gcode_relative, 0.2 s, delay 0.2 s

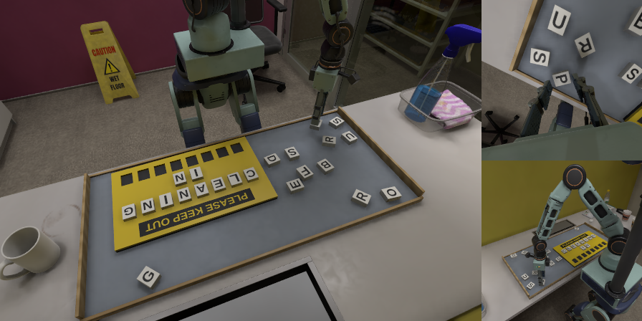R 298 284 814, 0 -1 -100, 71 -71 0, 51. Base. Camera 904 -190 1400, -64 20 -74, 33 94 -4

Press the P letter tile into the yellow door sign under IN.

G91 G1 X0.0 Y-0.3 Z-3.6
